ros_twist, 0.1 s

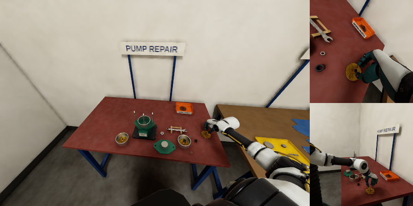R 381 -618 58, -1 0 -100, 97 -24 -1, 22, tips 15 28 124, 24 65 125, 6 65 126, -10 40 66, -21 39 59. Base. Camera 71 -40 733, 73 -30 -62, -38 -92 0

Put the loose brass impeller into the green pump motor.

twist: {linear: {x: -0.005, y: 0.001, z: -0.065}, angular: {x: 0.00, y: 0.00, z: 0.00}}
gripper: {position: 0.022}
thumb: {thumb_x: 0.000, thumb_y: 0.000, thumb_z: 0.000}
index: {index_x: 0.000, index_y: 0.000, index_z: 0.000}
middle: {middle_x: 0.000, middle_y: 0.000, middle_z: 0.000}
ring: {ring_x: 0.000, ring_y: 0.000, ring_z: 0.000}
little: {little_x: 0.000, little_y: 0.000, little_z: 0.000}
cmd_vel: {linear: {x: 0.000, y: 0.000}, angular: {z: 0.00}}
